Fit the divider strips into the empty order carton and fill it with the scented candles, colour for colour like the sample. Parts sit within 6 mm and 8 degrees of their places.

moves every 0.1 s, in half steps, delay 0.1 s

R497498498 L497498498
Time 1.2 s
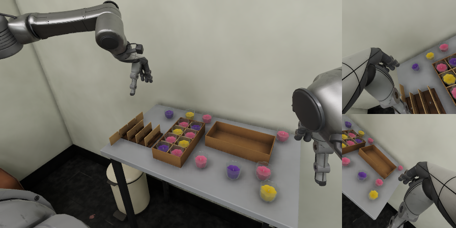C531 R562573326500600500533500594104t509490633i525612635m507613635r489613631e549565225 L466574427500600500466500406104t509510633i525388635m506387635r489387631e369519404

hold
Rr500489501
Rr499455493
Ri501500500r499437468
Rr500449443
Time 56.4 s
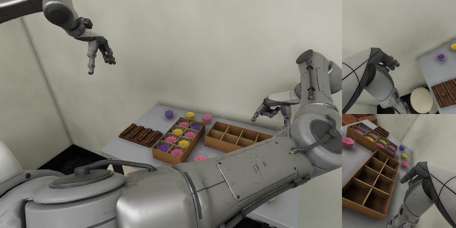C531 R583611406493600503426493566062t510498634i516606636m507547581r489544571e557566321 L430556439500600500466500406104t509510633i525388635m506387635r489387631e334513405

R520496503498536496500t502510500i500490500
R519498505500536497500t502510500i500490500
R521498506500536497500t501505500i500490500
R521498506500536497500t501504500i500496500
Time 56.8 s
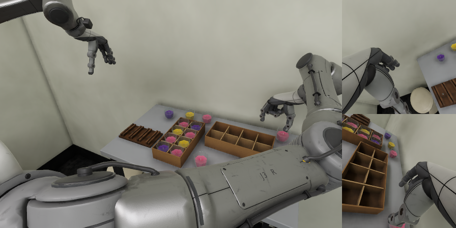C531 R588611407495600502445495583044t512510634i516592636m507547580r489544571e560567315 L430556439500600500466500406104t509510633i525388635m506387635r489387631e334513405

R521500506498536496500t501503500i500496500
R519500505498536496500t500504500i500496500m500500499
R519500505500536497500t500499500i500499500m500500499
R520502503500538497500t500501500i500498500
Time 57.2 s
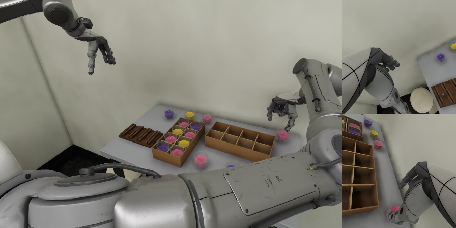C531 R593611409497600501468498595039t512513634i516588636m507547580r489544571e561568310 L430556439500600500466500406104t509510633i525388635m506387635r489387631e334513405

R520502503498536496500i500501500m500500501
R519506505498536496500t500501500
R518508506500534497500
R516520505500524497500
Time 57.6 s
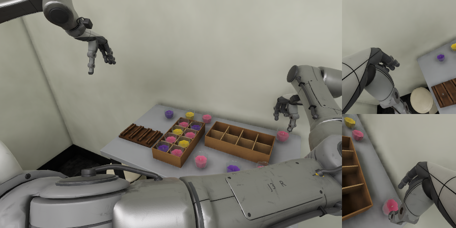C531 R598613410499600500493500600039t512513634i516589636m507547581r489544571e562568307 L430556439500600500466500406104t509510633i525388635m506387635r489387631e334513405

R513526503
R507518501
R500506500500500500500
hold
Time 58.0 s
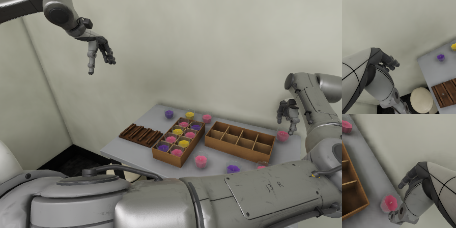C531 R600617411500600500498500600039t512513634i516589636m507547581r489544571e561570308 L430556439500600500466500406104t509510633i525388635m506387635r489387631e334513405

hold
R495508496i500499500
R497522495t501503500i500496500
R495522496
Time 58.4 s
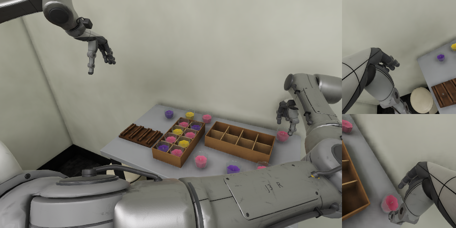C531 R600620410500600500498500600037t513514634i516587636m507547581r489544571e561571308 L430556439500600500466500406104t509510633i525388635m506387635r489387631e334513405

R497512498i500495500
Rt501502500i500495500
Ri500495500
Rt501502500i500494500
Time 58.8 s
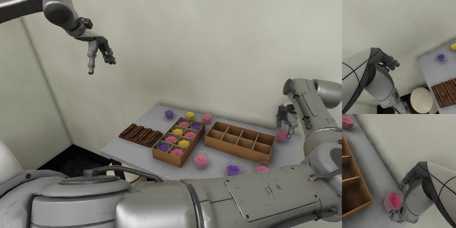C531 R600621410500600500498500600031t513517634i517581636m507547581r489544571e561572308 L430556439500600500466500406104t509510633i525388635m506387635r489387631e334513405

Rt501503500i500494500
Rt500501500i500497499
Rt500507499i500493498m500500498r500500499
Rt501513498i501488497m500500496r500500497
R497492498t501515498i501487497
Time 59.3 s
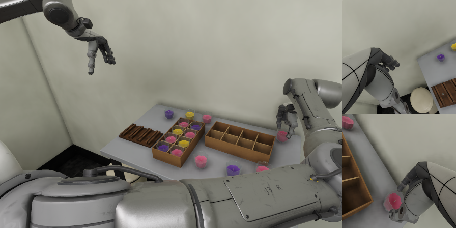C531 R600622410500600500498500600030t513517634i516578635m507547579r489544570e561572308 L430556439500600500466500406104t509510633i525388635m506387635r489387631e334513405

R497470498t501515498i502486497m500500497r500500497
R497444498t501515498m500500497r500500497e503472505
R494428498t501515498m500500497r500500497e504462501
R487428494t501515498m500500497r500501497
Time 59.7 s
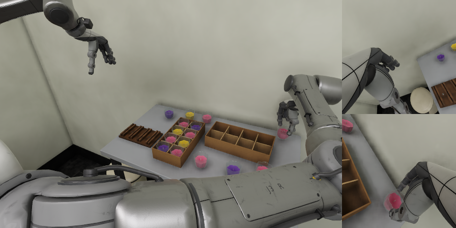C531 R600615410500600500498500600029t513518634i517578635m507547575r489544566e562568307 L430556439500600500466500406104t509510633i525388635m506387635r489387631e334513405

R462442483500492500500t501515498m500500497r500501497
R438460469500484500500t501515498m500500497r500501497
R418482458500476500500t501515498m500500497r500501497
R412494456500474500500t501515498m500500497
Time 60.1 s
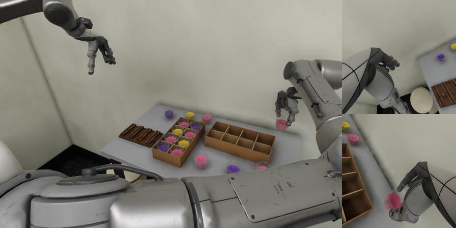C531 R591605406501600500491500600029t513518634i517578635m507547571r489545562e565564298 L430556439500600500466500406104t509510633i525388635m506387635r489387631e334513405

R424508463499478502500t501515498m500501498r500501499
R444516474499486502500t501515498m500501498r500501499
R470514486t501515498m500501499
Rt501515498
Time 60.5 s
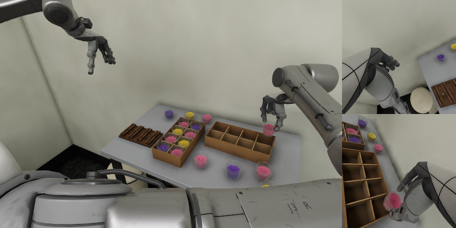C531 R578607400501600500478500597029t513518634i517578635m507548568r489546560e566564290 L430556439500600500466500406104t509510633i525388635m506387635r489387631e334513405

R497498498t501515498
Rt501515498
R496498499t501513498i501487498
R498512499t500511499i500489499
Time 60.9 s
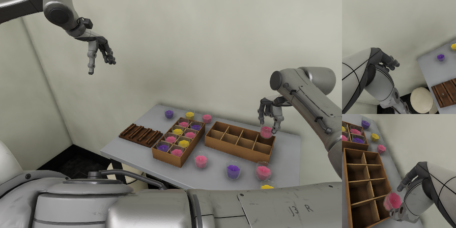C531 R578607400500600500478500597029t513518634i517578635m507548568r489546560e566565290 L430556439500600500466500406104t509510633i525388635m506387635r489387631e334513405

R500526497t500509499i500491499
R500536497t500508499
R497536498t500508499i501492498
R497532498t500507499m500500501r500500501
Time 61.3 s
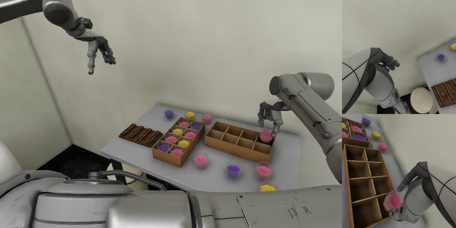C531 R578613400500600500478500597030t513517634i516578636m507548568r489546560e565568290 L430556439500600500466500406104t509510633i525388635m506387635r489387631e334513405

R496524499t500507499i501494499
R496512499t500507499m500500502r500500502
Rt500507499r500499501
Rt500506499r500499501
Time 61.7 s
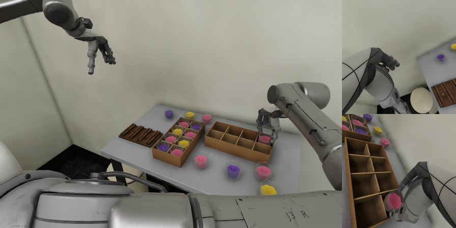C531 R577618400500600500478500597030t513517634i516579635m507548569r489546562e565570290 L430556439500600500466500406104t509510633i525388635m506387635r489387631e334513405

Rt500506499m500500501
R498496499t500505500i500495500
R498498499t500502500i500498500
R498500499t500499500i500501500m500500499
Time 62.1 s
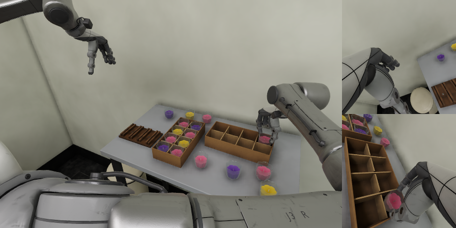C531 R578618400500600500478500597030t513517634i516579636m507548570r489545562e565570290 L430556439500600500466500406104t509510633i525388635m506387635r489387631e334513405

hold
Rt500499500i500501500
R498494499t500499500i500501500
R497488498t499497500i500503500m500500501
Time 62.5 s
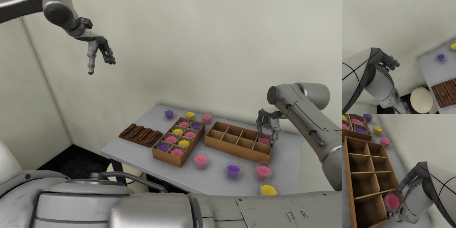C531 R578618400500600500478500597032t513516634i516580636m507548570r489545562e565570290 L430556439500600500466500406104t509510633i525388635m506387635r489387631e334513405

R494474488t499495500i500508500m500499504r500499503
R487462474t499496500m500499506r500499506
R475464445500498500500t500499500m500500506r500499506
R464476416500496500500t500501500m500500506r500499505
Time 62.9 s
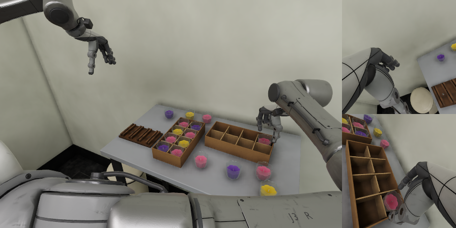C531 R576613396500600500478500597040t512511634i516588636m507547575r489544567e566565284 L430556439500600500466500406104t509510633i525388635m506387635r489387631e334513405

R460488399502494501500r500499503e504444404
R456496397500494503500t500501500r500500502
R457504403499492502500m500500501
R462510412499492502500r500500501
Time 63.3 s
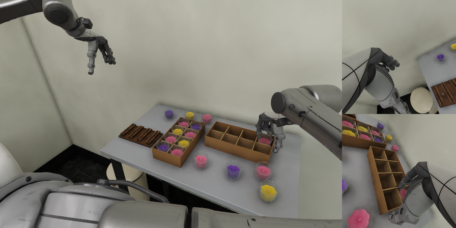C531 R567612374501600501473499596039t512513634i516588636m507547579r489544571e566552264 L430556438500600500466500406104t509510633i525388635m506387635r489387631e334514405

R472522435
R481530460
R490524480
hold
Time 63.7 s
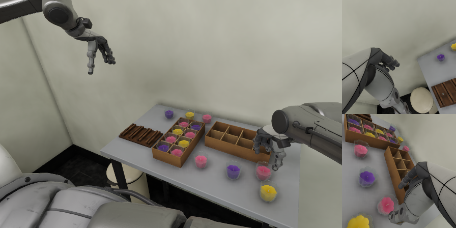C531 R563616365500600501471500596039t512513634i516588636m507547580r489543571e564545257 L430556439500600500466500406104t509510633i525388635m506387635r489387631e334514405

hold
hold
R497512498i500499499
R495524496t501503500i500496499
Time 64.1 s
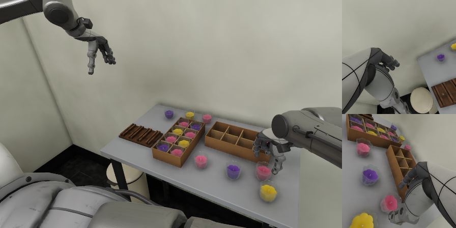C531 R563618365500600500471500596039t512513634i516588636m507547580r489543571e564545257 L430556439500600500466500406104t509510633i525388635m506387635r489387631e334514405

R497524498i500495500
R497512498i500495500
Rt500502500i500495500
Rt500502500i500495500
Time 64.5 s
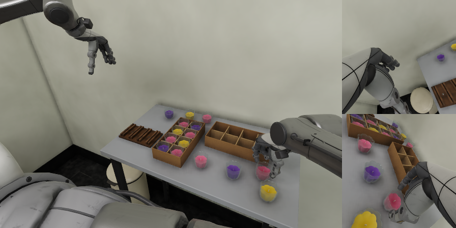C531 R563622365500600500471500596033t513516634i516582635m507547580r489543571e564548257 L430556439500600500466500406104t509510633i525388635m506387635r489387631e334514405

R498498499t500502500i500496500
Rt501503500i500499500
Rt500501500i500498500
Rt500507499i501493499m500500499r500500498
Rt500512499i501487498m500500496r500500497
R497494498t500514498i501486497r500500497
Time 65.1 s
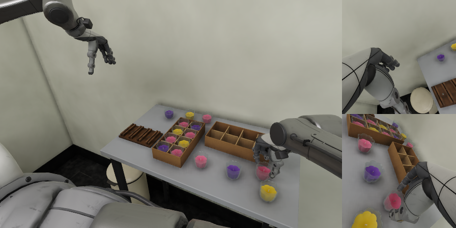C531 R563622365500600500471500596029t513518634i517579635m507547579r489543570e564548257 L430556439500600500466500406104t509510633i525388635m506387635r489387631e334514405

R497474498t501515498i501485497m500500497r500500497
R497450500t501515498m500500497r500500497
R497432500t501515498m500500497r500500497
R496430505t501515498m500500497r500501497
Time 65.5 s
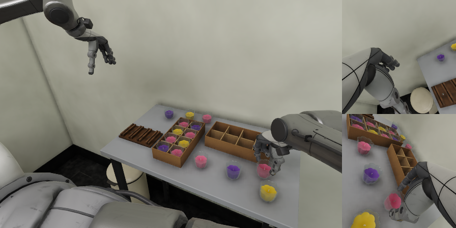C531 R563616365500600500471500596029t513518634i516578635m507547574r489543566e564543256 L430556439500600500466500406104t509510633i525388635m506387635r489387631e334514405

R494440523t501515498m500500497r500501497
R490456548t501515498m500500497r500501497
R483476576t501515497m500500497r500501497
R480490594t501515497m500501497
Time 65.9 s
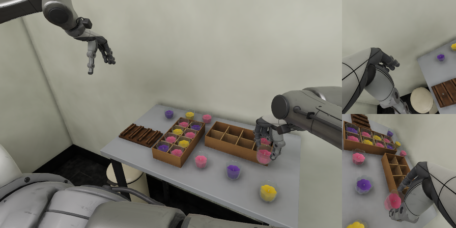C531 R562605372500600500471500596029t513518634i516578635m507547570r489545562e566549263 L430556439500600500466500406104t509510633i525388635m506387635r489387631e334514405

R477498597t501515498r500501499
R479500588t500515498r500501499
R482506568t500515498
R488514547t500515498
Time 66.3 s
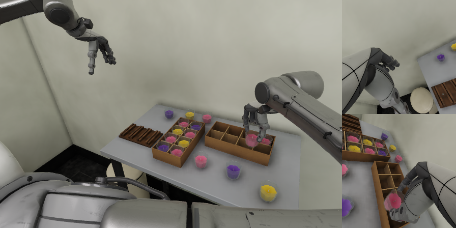C531 R558605391499600500471500596029t513518634i516578635m507548568r489546560e567562281 L430556439500600500466500406104t509510633i525388635m506387635r489387631e334514405

R494510523501500498500t500515498
R495504506t500515498
Rt500515498
Rt500515498
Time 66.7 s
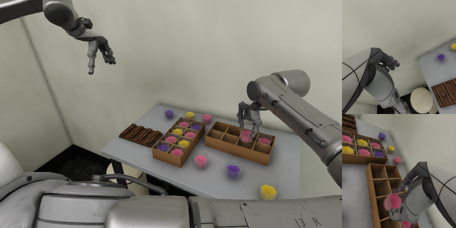C531 R557607395500600500471500596029t513518634i516578635m507548568r489546560e566565284 L430556439500600500466500406104t509510633i525388635m506387635r489387631e334514405

Rt500515498
Rt500515498
R500498500t500515498
R501498498t500515498
Rt500515498
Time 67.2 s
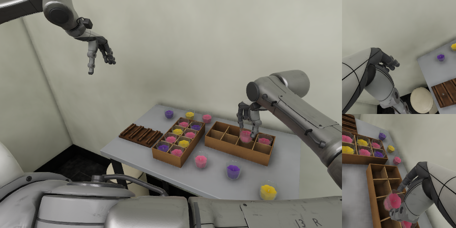C531 R558607395500600500471500596029t513518634i516578635m507548568r489546560e566565284 L430556439500600500466500406104t509510633i525388635m506387635r489387631e334514405

Rt500515497
Rt500515497
Rt499515498i502485497
R497504498t499512499i502488498
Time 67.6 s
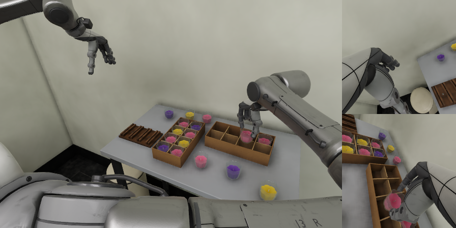C531 R558607395500600500471500596029t513518634i516578635m507548568r489546560e566565284 L430556439500600500466500406104t509510633i525388635m506387635r489387631e334514405

R497520498t499510499i502489498
R498534499t499509499i501491499
R498540499t499509499i501492499
R498536499t499508499
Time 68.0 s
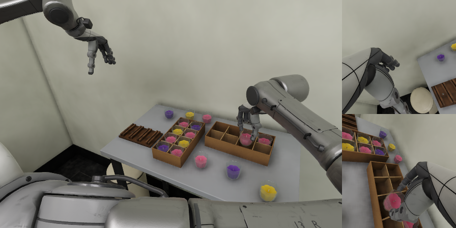C531 R558613395500600500471500596029t513518634i517578636m507548568r489546560e566568284 L430556439500600500466500406104t509510633i525388635m506387635r489387631e334514405

R497530498t499507499i501493499m500500501r500500501
R497522498t499507499
Rt499507499i500493499m500500502r500500502
Rt499507499
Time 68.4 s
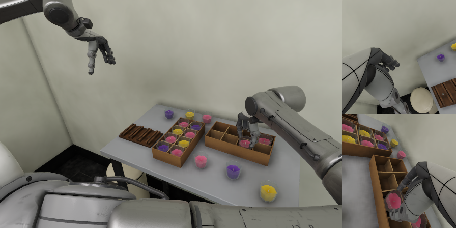C531 R558619395500600500471500596030t513517634i517578636m507548569r489546561e566570284 L430556439500600500466500406104t509510633i525388635m506387635r489387631e334514405

Rt499507499r500499501
Rt499507499m500500501r500499501
Rt499503500i500497500
R497500500t500501500i501500500m500500499r500501500
Rt500499500i500501500m500500499r500501499
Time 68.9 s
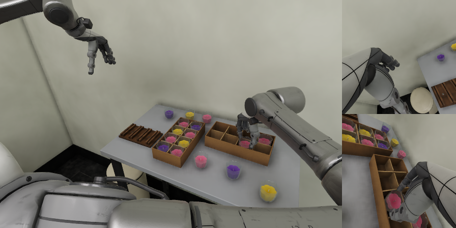C531 R558619395500600500471500596031t513517634i516579636m507548570r489545563e566570284 L430556439500600500466500406104t509510633i525388635m506387635r489387631e334514405

hold
R497494498t500499500i500501500
R497492498t500499500
R497482495t499495500i500505500m500500501r500500501
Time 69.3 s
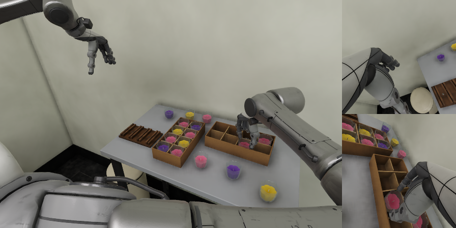C531 R558619395500600500471500596032t513516634i516581636m507548570r489546562e566570284 L430556439500600500466500406104t509510633i525388635m506387635r489387631e334514405

R493468489t499495500i500508500m500499505r500498505e502478497
R481462472500502500500t500497500m500499507r500498507
R465466447500504500500t500500499m500499507r500498506
R451480426500506500500t500501500m500500505r500499504
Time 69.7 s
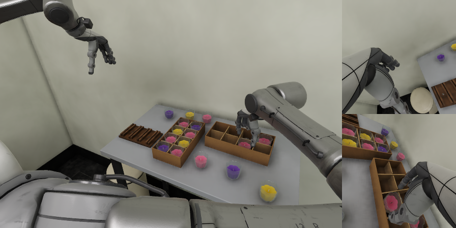C531 R555613392500600500472500596040t512512634i516588636m507547575r489544568e567564278 L430556439500600500466500406104t509510633i525388635m506387635r489387631e334513405

R446488414500510500500t500501500m500500503
R446500414499512502500m500500502r500500502
R448508421499512502500
R457518438499508502500
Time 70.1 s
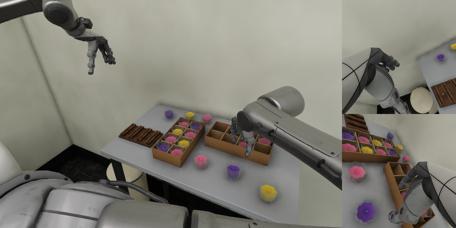C531 R545612375500600500479500598039t512513634i517589636m507547580r489543571e566553262 L430556439500600500466500406104t509510633i525388635m506387635r489387631e334513405

R471528459
R485528478
hold
hold
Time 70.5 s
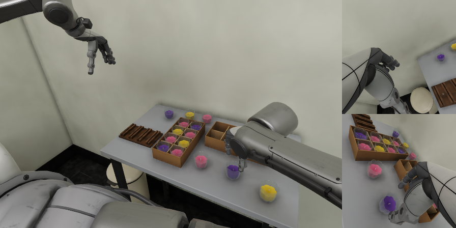C531 R540617368500600500481500598039t512513634i517589636m507547580r489544571e565552258 L430556439500600500466500406104t509510633i525388635m506387635r489387631e334513405

hold
R497510498i500499499
R497524498t501503500i500496499
R497524498i500495500
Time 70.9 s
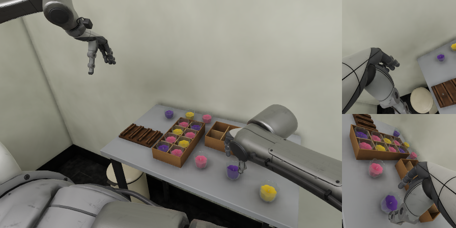C531 R540619368500600500481500598038t512513634i517588635m507547580r489544571e565554258 L430556439500600500466500406104t509510633i525388635m506387635r489387631e334513405

R498514499i500495500
Rt500502500i499495500
Rt500502500i499495500
Rt500502500i500496500
